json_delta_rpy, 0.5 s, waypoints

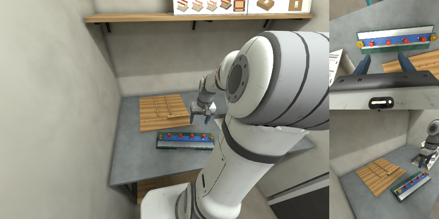R 402 -122 211, -1 1 -100, 21 98 0, 70. Base. Camera 6 136 692, 73 -13 -67, -17 -98 0

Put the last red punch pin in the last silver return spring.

{"done": true}
